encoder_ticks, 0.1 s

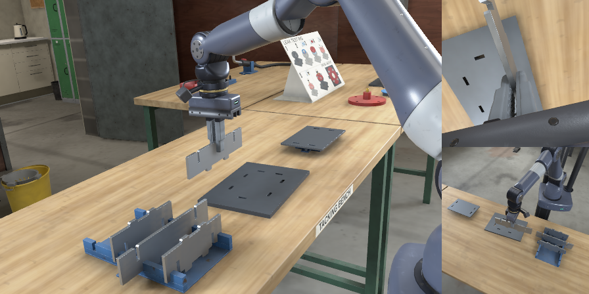R joints 30 47 60 0 74 -108, 547 -275 122, 0 1 -100, 98 -20 -1, 6. Torso joints 507. Base. Camera 224 605 440, 32 -89 -32, -95 -32 -6
2385,2585,2725,2052,2886,819,6,507,0,0,2048

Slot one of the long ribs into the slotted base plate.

2436,2602,2728,2050,2866,761,0,507,0,0,2048
